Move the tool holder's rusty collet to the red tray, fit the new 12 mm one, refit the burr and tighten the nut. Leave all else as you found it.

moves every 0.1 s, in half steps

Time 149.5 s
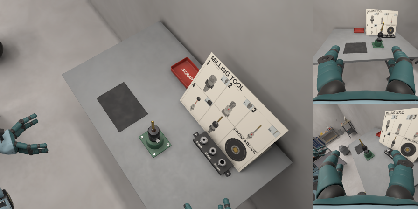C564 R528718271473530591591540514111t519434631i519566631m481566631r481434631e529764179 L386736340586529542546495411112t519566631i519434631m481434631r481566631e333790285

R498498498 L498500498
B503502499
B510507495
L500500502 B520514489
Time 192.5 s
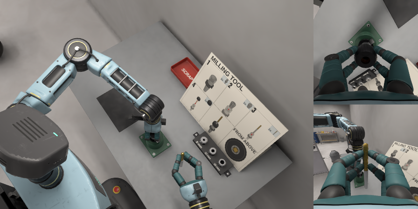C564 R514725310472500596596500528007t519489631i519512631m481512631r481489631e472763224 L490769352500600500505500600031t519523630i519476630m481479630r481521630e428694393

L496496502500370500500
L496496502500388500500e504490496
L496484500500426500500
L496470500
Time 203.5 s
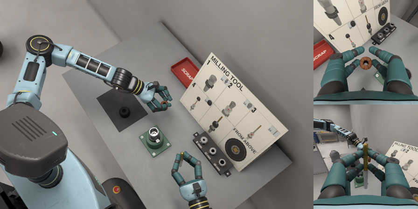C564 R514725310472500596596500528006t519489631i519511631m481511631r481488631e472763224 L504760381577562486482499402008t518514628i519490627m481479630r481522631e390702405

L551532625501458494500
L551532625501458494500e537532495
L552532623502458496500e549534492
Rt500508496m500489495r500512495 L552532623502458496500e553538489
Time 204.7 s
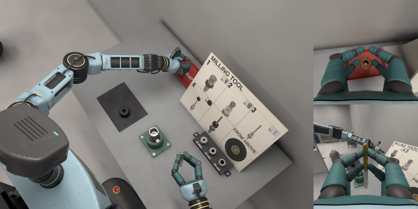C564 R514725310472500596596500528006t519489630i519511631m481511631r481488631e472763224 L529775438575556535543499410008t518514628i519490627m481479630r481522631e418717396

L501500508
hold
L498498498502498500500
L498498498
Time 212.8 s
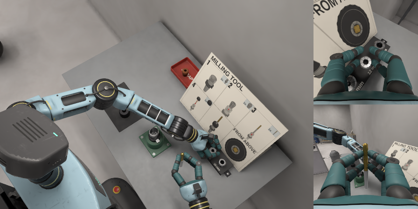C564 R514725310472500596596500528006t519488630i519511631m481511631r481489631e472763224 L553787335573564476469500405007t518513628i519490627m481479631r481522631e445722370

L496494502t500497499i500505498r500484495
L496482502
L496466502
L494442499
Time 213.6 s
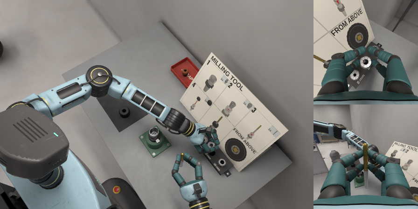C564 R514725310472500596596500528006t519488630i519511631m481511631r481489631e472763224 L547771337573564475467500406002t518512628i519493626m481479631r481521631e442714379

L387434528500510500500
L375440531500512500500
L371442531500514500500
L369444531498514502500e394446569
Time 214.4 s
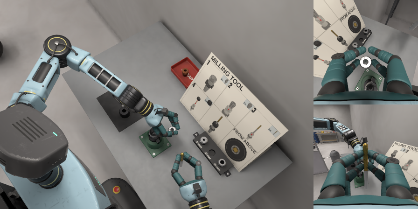C564 R514725310472500596596500528006t519488630i519511631m481511631r481489631e472763224 L507753347569564467456501410003t518512628i519493626m481479631r481521631e407701403

L398492523500510502500
L412508518
L429520514500506502500
L451530508
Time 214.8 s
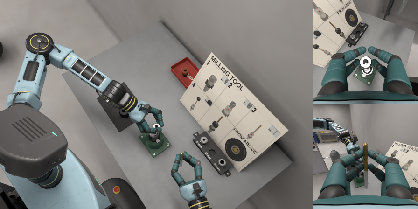C564 R514725310472500596596500528006t519488630i519511631m481511631r481489631e472763224 L493755351568564464453501412003t518512628i519493626m481479631r481521631e391699405

L472538504
L488542501
L494542499
L496538498
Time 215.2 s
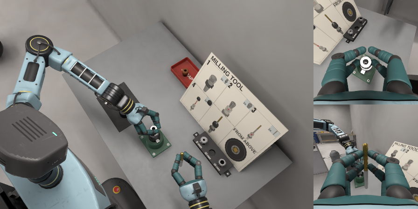C564 R514725310472500596596500528006t519488630i519511631m481511631r481489631e472763224 L491762351567564463452500412003t518512628i519493626m481479631r481521631e389702405

L496532498
L496520500
hold
L498504500
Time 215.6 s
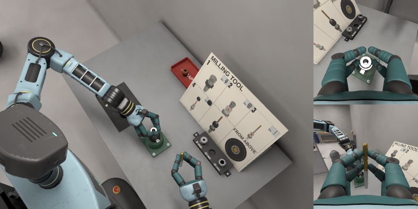C564 R514725310472500596596500528006t519488630i519511631m481511631r481489631e472763224 L491765351567564463452500412003t518512628i519493626m481479631r481521631e390705405

hold
hold
hold
hold
Lt500505501i500493502m500508497r500491497
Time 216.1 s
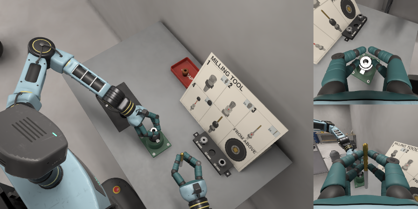C564 R514725310472500596596500528006t519488630i519511631m481511631r481489631e472763224 L491765351567564463452500412003t518513628i519493626m481479631r481521631e390705405

Lt500518503i500479505m500493500r500506500
Lt500526503i500468504m500482500r500518500
Lt500523502i500472503m500480500r500520500
hold
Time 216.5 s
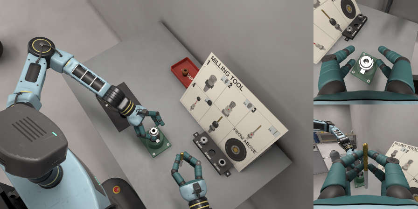C564 R514725310472500596596500528006t519488630i519511631m481511631r481489631e472763224 L491765351567564463452500412057t518538631i519465631m481463631r481537631e390705405

L498498498i500491500m500492500r500508500
Lm500497500r500502500
L498496498e504492500
L492486503
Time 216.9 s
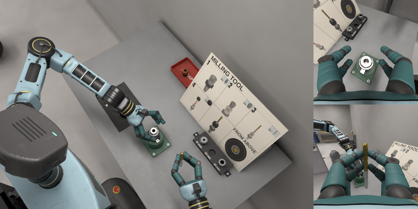C564 R514725310472500596596500528006t519488630i519511631m481511631r481489631e472763224 L491765351567564463452500412065t518541631i519459631m481459631r481541631e390705405

L483472509
L473458516496496502500
L466452521491490507500
L464460525479476516500
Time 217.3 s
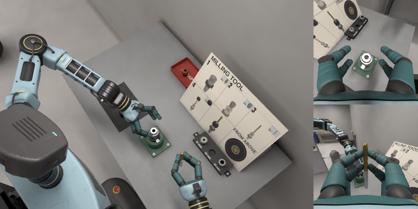C564 R514725310472500596596500528006t519488630i519511631m481511631r481489631e472763224 L487760354567564464454498411065t518541631i519459631m481459631r481541631e384701405

L463474529466460525500
L465494533453444536500
L465508537444432543500
L465516537438424547500e466498495
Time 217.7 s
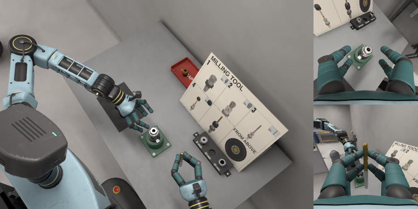C564 R514725310472500596596500528006t519488630i519511631m481511631r481489631e472763224 L481758360565569467490465407065t518541631i519459631m481459631r481541631e376700404

Rt500507498m499488495 L464520539436418547500
L462520539438414545500
L462520539440414545500
L463520537440412543500
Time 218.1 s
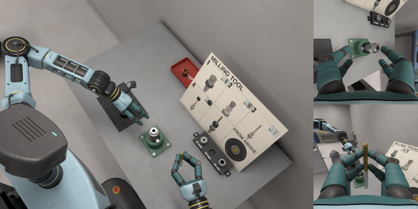C564 R514725310472500596596500528006t519488631i519511631m481511631r481489631e472763224 L474761367561574472543439434065t518541631i519459631m481459631r481541631e370700402

L463522537440410543500
L461522537442408541500
R496500502 L461520537444408539500
R486500517 L459520535445406537500
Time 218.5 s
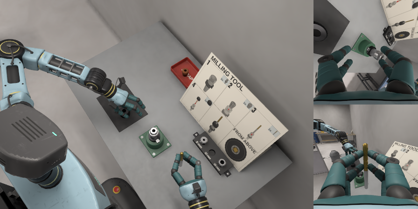C564 R514725310472500596596500528006t519488631i519511631m481511631r481489631e472763224 L468765373557579477579440489065t518541631i519459631m481459631r481541631e365701400

R472502540 L459522535447406538500
R456504568 L459522535447404536500
R444506589 L459522535449402534500
R435508601 L459520535449400532500
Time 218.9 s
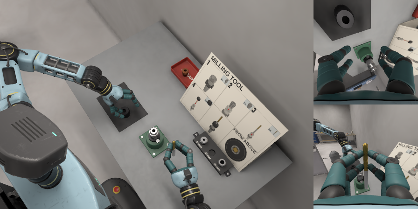C564 R507726322472500596596500528006t518488631i519511631m481511631r481489631e471764227 L461769380552584482578463551065t518541631i519459631m481459631r481541631e360702398

R433508605e492512543 L461520533451400530500
R435510599e490512547 L463524531456404526500
R440514589e488510547 L465530529460412525500
R447522576e487508539 L472542524468428519500
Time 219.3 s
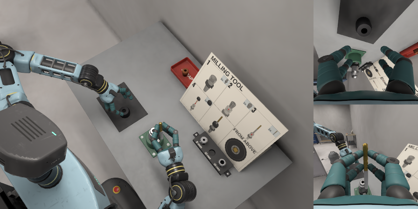C564 R496728339472500596596500528006t518488631i519511631m481511631r481489631e470766234 L455774385547587487542491590065t518541631i519459631m481459631r481541631e357702396

R456528564e483506531 L479554516477446514500
R463532555e482504527 L487558507487468507500
R468532547 L494552501
R477526532 L498536498e515500509
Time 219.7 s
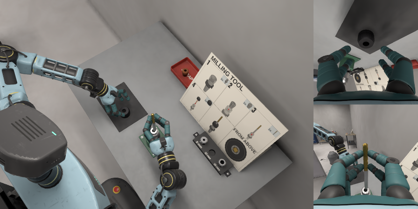C564 R490733349472500596596500528006t518488631i519511631m481511631r481489631e467767239 L453783387546588488524500597065t518541631i519459631m481459631r481541631e358704397

R486516517 L498520498
hold
L498502496
hold
hold
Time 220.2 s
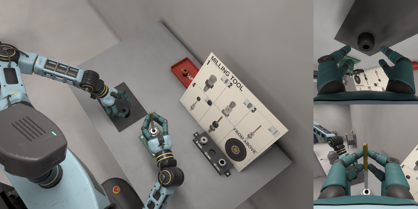C564 R489735350472500596596500528006t518488631i519511631m481511631r481489631e466767240 L453785387546588489524500597065t518541631i519459631m481459631r481541631e359703397

L500500498
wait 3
R501498494 L503498494
R503498494
hold
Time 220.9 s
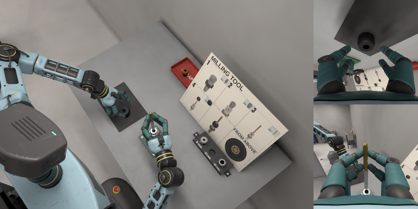C564 R489735350472500596596500528006t518488631i519511631m481511631r481489631e466767240 L453785387546588489524500597065t518541631i519459631m481459631r481541631e359703398

hold
L500500498
hold
hold
R498514498 L500510498t500495500i500505500m500505500r500495500
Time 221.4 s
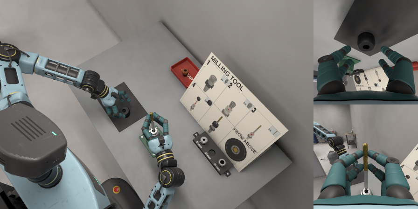C564 R490735350472500596596500528006t518488631i519511631m481511631r481489631e466767240 L453785387546588489524500597065t518541631i519459631m481459631r481541631e359703398

R498530500 L500524498
R498540500 L500534498500500502500t500499500i500501500m500501500r500499500
R500540500 L500536498t500496500i500506500m500506500r500494500
R500538498 L500534500t500499500i500501500m500501500r500499500
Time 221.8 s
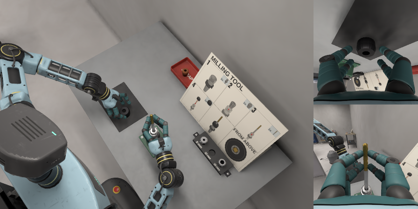C564 R489740351472500596596500528006t518488631i519511631m481511631r481489631e465767238 L453790387545588488524500597058t518537631i519463631m481462631r481538631e362704399

R500542498e487498493 L500528500t500495500i500507500m500507500r500493500
R498550496e485498493 L500522498t500501500i500499500m500499500r500501500
R498556496e485498493 L498514498t500501500i500499500m500499500r500501500
R500554496e488498495 Lm500498500
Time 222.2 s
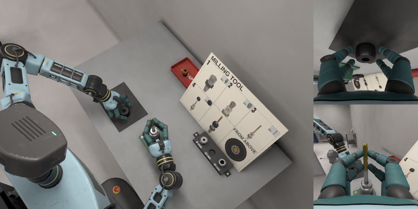C564 R489750351472500596596500528006t518488631i519511631m481511631r481489631e462766236 L453794387545588488524500597055t518536631i519465631m481465631r481535631e364706399

R500546496
R500530498
hold
hold
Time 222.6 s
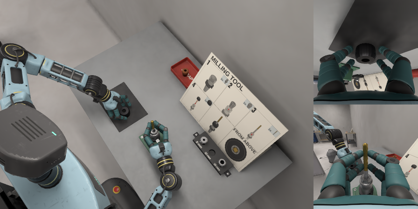C564 R489754351472500596596500528006t519488631i519511631m481511631r481489631e461766236 L453795387545589489524500597055t518536631i519464631m481464631r481536631e364706399

L500498498
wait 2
Rt500504499i500494498m500494498r500506498 L500500498t500488500i500512500m500512500r500488500
R501500494t499500500i500499500m500501500r500501500
R504500478t500498500i500502500m500502500r500498500 Lt500488500i500512500m500512500r500488500
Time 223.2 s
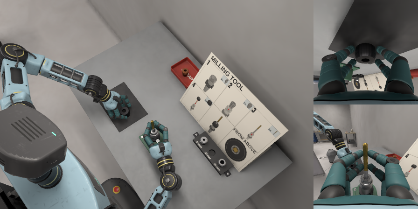C564 R489754350472500596596500528008t518488631i519512631m481512631r481488631e461766236 L453795387545589488524500597042t518528631i519470631m481471631r481529632e364706399

R511500461t500496500i500504500m500504500r500496500 Lt500497499i500506499m500505499r500495499
R521500438498500500500t500489500i500511500m500510500r500489500 Lt500494498i500511497m500509497r500491497
R533498419494498499500t500489500i500512500m500511500r500488500 Lt500490497i500517495m500515495r500486495
R552494406486498497500t500492500i500509500r500491500e521484442 Lt500489497i500518495m500515495r500486495
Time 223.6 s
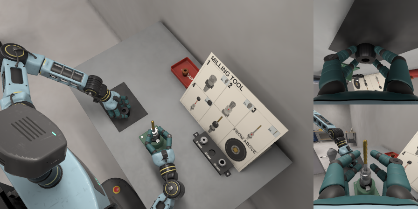C564 R493755342472502596596500528025t518478631i519520631m481520631r481480631e462765229 L453795387545589488524500597036t518526631i519473631m481475631r481524631e364706399

R571490402478500494500 Lt500493498i500511497m500509498r500492498
R585488399471500491500
R593486400467500489500 L500498498
R599486398465500489500 L500482498
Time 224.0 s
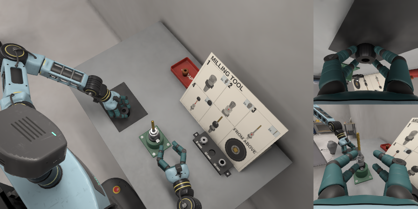C564 R506754326472517595596500528033t518475631i519524631m481525631r481475631e470761219 L453795387545588488524500597035t518525630i519474631m481475630r481524630e364706399

R601486398463500489500e580466453 L500462496500498500500
R601486398463500489500e580462459 L505436492500494498500
R597486400463500489500e576460462 L511414485500490498500
R586486409467500491500 L522398474500484500500t500492499i500513497m500509498r500492498
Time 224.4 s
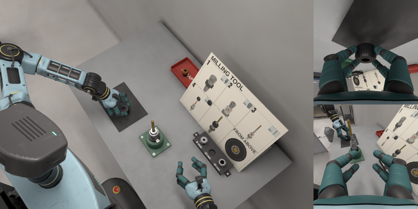C564 R522752309474538589596500528033t518475631i519524631m481525631r481475631e483755211 L454786386546588490522500598036t519525630i519474631m481476630r481523630e361704398

R571488426473500492500 L531386465500478500500t500491498i500515496m500511497r500490497
R546492452482500494500 L540382457500472500500t500490497i500516495m500513496r500488496
L544380454500468500500r500489497
L545380450500466500500
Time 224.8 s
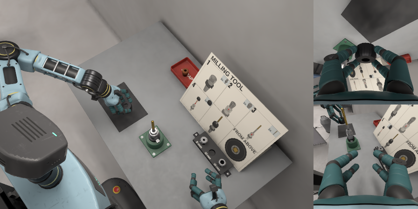C564 R532751299475549583596500528033t518475631i519524631m481525631r481475631e490750208 L460767380546589497507500600035t519525630i519474631m481477630r481522630e362701399

L545380450500466498500e566460522
L545382450500468498500
L547386448500470498500
L549396446500472500500
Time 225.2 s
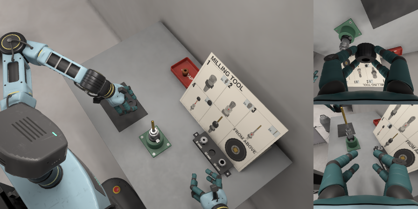C564 R532751299475550583596500528033t518475631i519524631m481525631r481475631e490750208 L468747373546588506488500599035t519525630i519474631m481477630r481523630e374694403

L551412444500476500500
L555430441500480500500
L558448439498486498500
R498498498 L560468435498492498500
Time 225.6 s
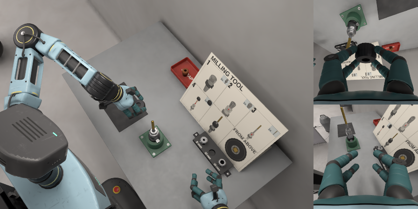C564 R532751299476550583596500528033t518475631i519524631m481525631r481475631e490750208 L477735363545589512475499597035t519525630i519474631m481477630r481523630e392686404

L560484433e602474481
L551494442500498500500e590478478
L542498453e570484480
L527500470e543492486
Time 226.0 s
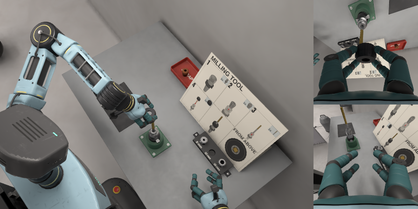C564 R532751299475550583596500528033t518475631i519524631m481525631r481475631e490750208 L486733355544589513473500596035t519525630i519474631m481477630r481522630e408682400

L514500483
hold
L498498498
Lm501511497r501490498
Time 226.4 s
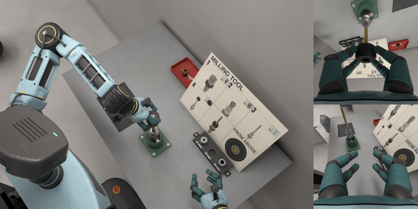C564 R532751299475550583596500528033t518475631i519524631m481525631r481475631e490750208 L489733352545589513473500596035t519525630i519474631m481477630r481522630e411681399

hold
hold
hold
hold
R496500502 L494498501
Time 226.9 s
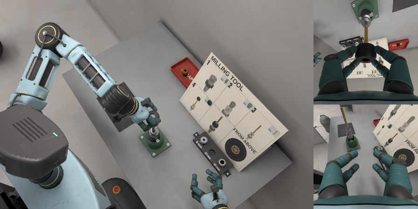C564 R532751299475550583596500528033t518475631i519524631m481525631r481475631e490750208 L489733352545589513473500596035t519525630i519474631m481477630r481523631e411681399

R496500504 Li501516496m501511497r501490497
L494498501i501516496m501511497r501490497
Li501516495m501511497r501490497
R496498500
hold
Li501516495m501511497r501490497
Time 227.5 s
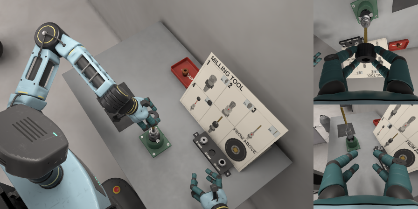C564 R532751299475550583596500528033t518475631i519524631m481525631r481475631e490750208 L489733352545589513473500596035t519525630i519474631m481477630r481522630e410681399

L496510500i501516495m501511497r501490497
L498530500i501516495m501511497r501490497
L498546500i501516495m501511497r501490497
L498550500i501516495m501511497r501490497
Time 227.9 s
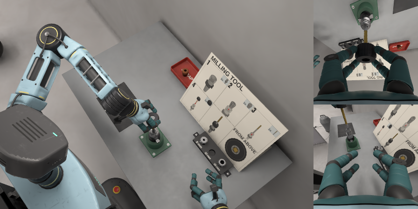C564 R532751299475550583596500528033t518475631i519524631m481525631r481475631e490750208 L489738352545589513473500596035t519525630i519474631m481477630r481522630e411683400

L498548500i501516495m501511497r501490497
L496548500i502516495m502511497r502490497
L496554500i502516495m502511497r502490497
L496566500i502516495m502511497r502490497e508528503
